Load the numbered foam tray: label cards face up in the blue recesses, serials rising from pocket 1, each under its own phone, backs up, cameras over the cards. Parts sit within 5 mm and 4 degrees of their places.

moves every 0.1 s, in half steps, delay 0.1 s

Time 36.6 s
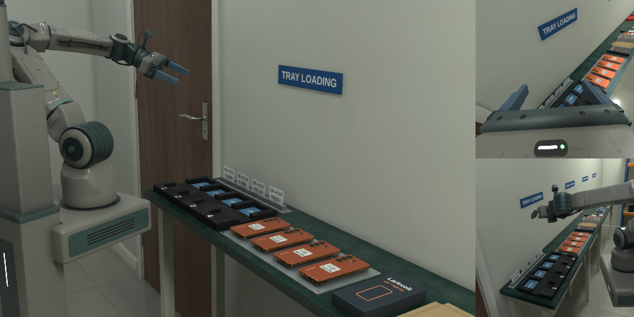C514 R455551713591540487480513403110e338520661

hold
B496500495
B487500482
B474501463
R501498496 B462502445
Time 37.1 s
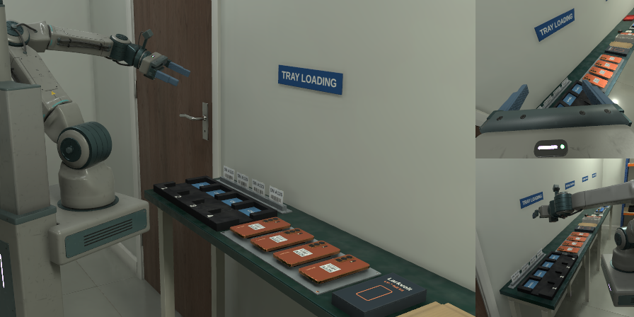C514 R456551708590540484477513403110e337520660

B455503435
R500500496 B452503433
R500500498 B453503435
B458502443
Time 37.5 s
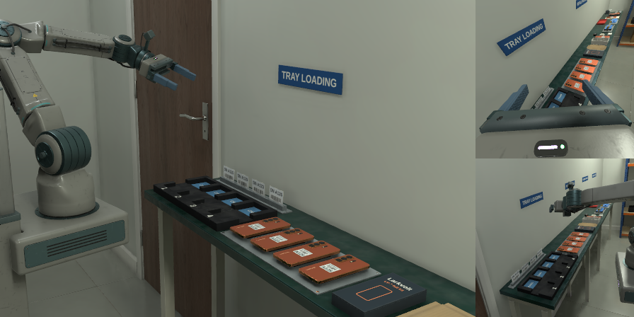C514 R460551676585540466458513410110e333520653

B468502455
B480501473
R501502504
hold
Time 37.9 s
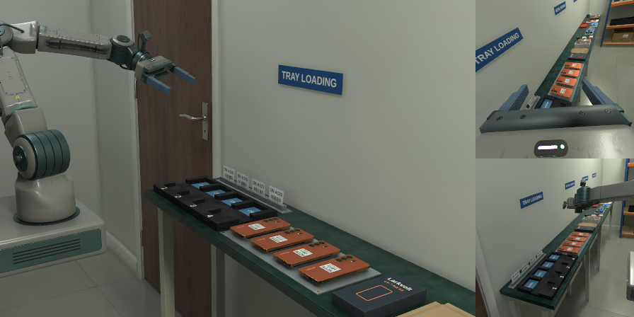C514 R459551661581540458449513415110e331519651

R501500504
hold
hold
hold
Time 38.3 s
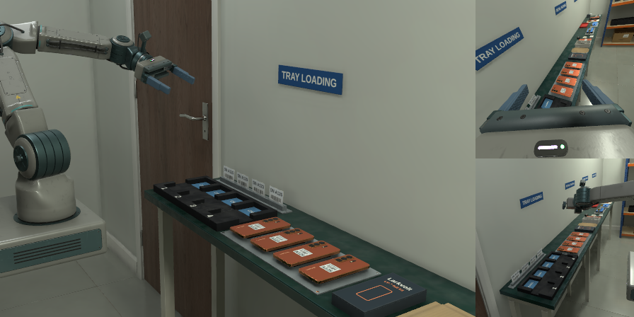C514 R459551662582540458450513414110e331520651

B500500500
E512500
E539500
E571500
E593500
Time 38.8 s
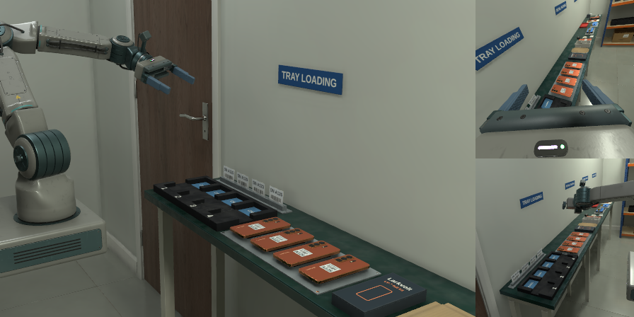C514 R459551662582540458450513414110e331520651

E595500
E574500
hold
hold
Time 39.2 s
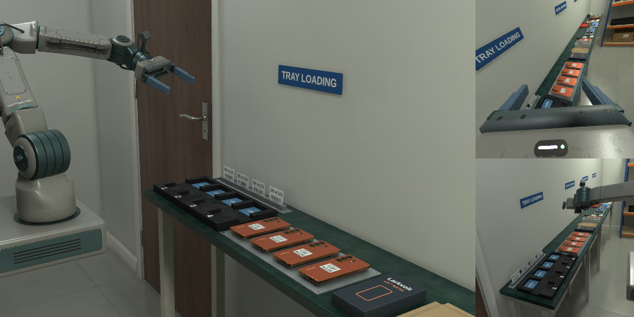C514 R459551662582540458450513414110e331520651

hold
hold
hold
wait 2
R503478492503498497478e501484479
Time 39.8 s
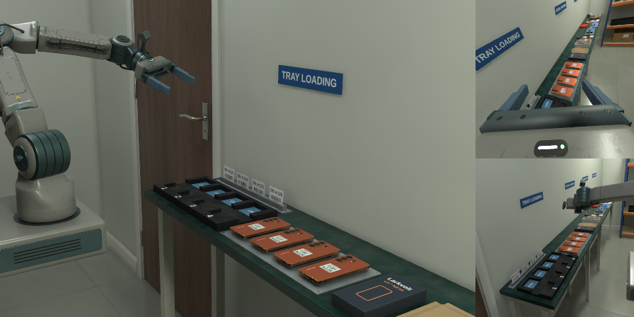C514 R459551662582540458450513414110e331520651

R507454481505494491500e503468456
R518430466508490488500e508450431
R535420457511488487500e518444419
R561430454512484485500e526458446
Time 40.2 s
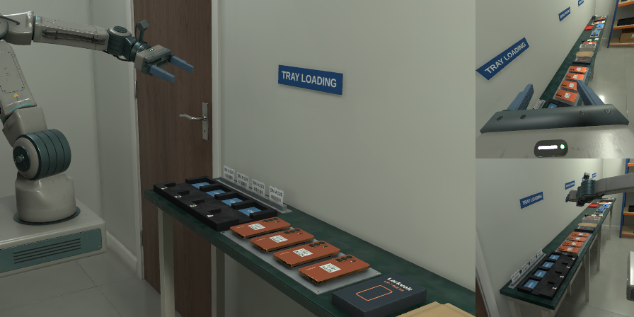C514 R461540658586537464455519413088e332513643

R586450456509480486500e535468472
R602486477506476489500
R607524498502474494500
R598556523499472497500
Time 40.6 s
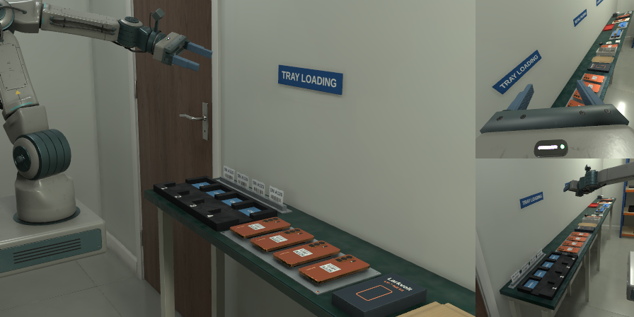C514 R480533651593531480471528409088e340505635

R583574542496472501500
R565586555493472502500
R552594563492472504500
R538600567490472505500
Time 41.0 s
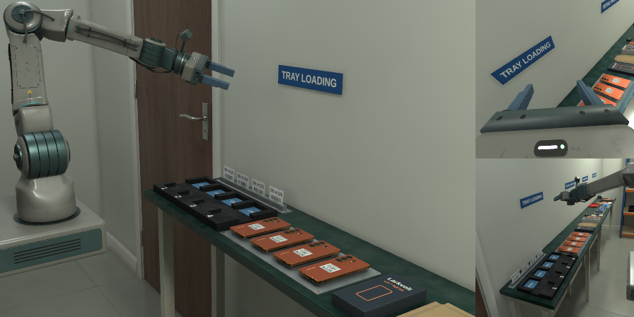C514 R497551661595532499491524403088e356511655

R526604569490472505500
R515606569489472507500e531578585
R507608568489472507500e526576571
R498606565489472507500
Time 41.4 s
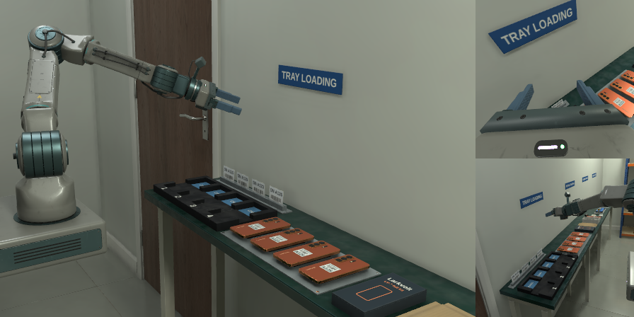C514 R501572676592536516510516402088e362528674

R489606566489472507500
R480606563488472509500
R473606558487472508500
R468606554487472508500
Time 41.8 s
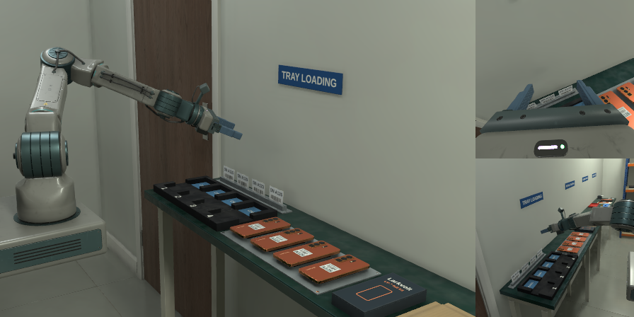C514 R498592688586542528527510404088e364540682

R462606552487472508500e499558527
R457602544488474509500e497548520
R455594537488476509500e494546517
R460578528488478509500e493542514
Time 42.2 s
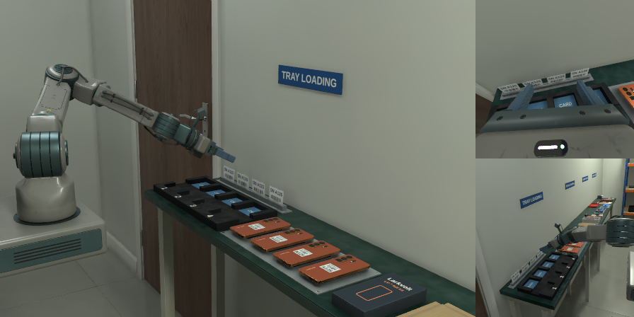C514 R489616699576550541546502411088e363555689

R469560521492484505500e497532509
R484532509495490502500e501516504
R494510504e499504502
R500500500
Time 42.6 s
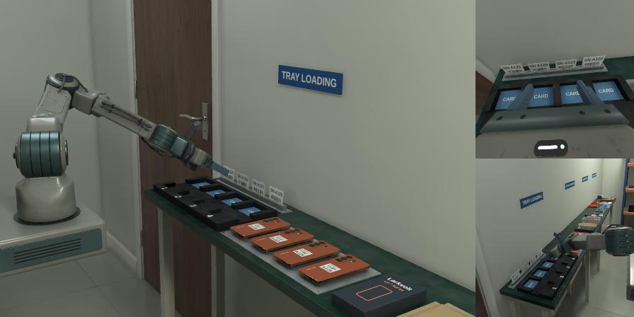C514 R485624702571554545554500416088e363560691

hold
hold
R500498500
R498494499499502502500
R494490500
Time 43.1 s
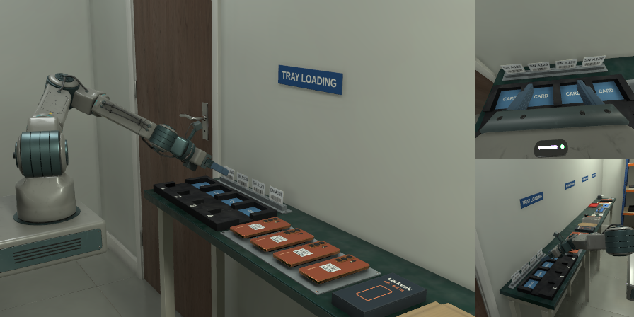C514 R484624702571554545553500415088e363560691

R490484498499502504500
R485480499501504504500
R484476496501504504500
R481472495498504506500
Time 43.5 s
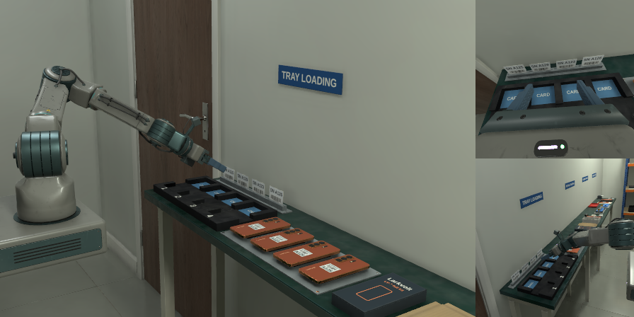C514 R482620702571557543551501414088e360552688

R477468494496506505500
R476464491498506506500
R474460489497506508500
R474458482495506507500
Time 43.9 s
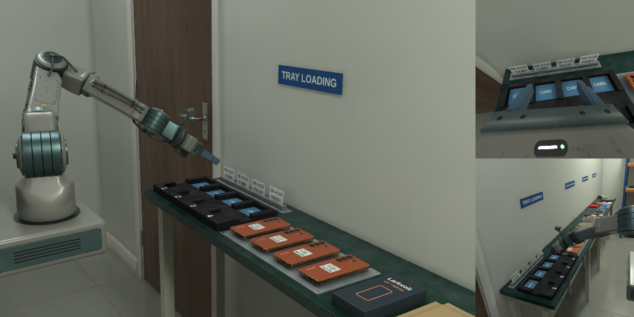C514 R477614700570560539548502412088e357543683

R471458479495506507500
R472458477495504507500
R476456472495504507500
R477456468494504504500
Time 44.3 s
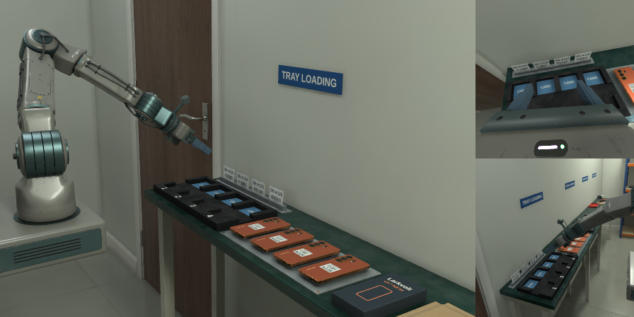C514 R471605696568564535545501411088e355526671

R478458467494504504500
R481460465495502502500
R486464463495500502500
R489468464496500501500
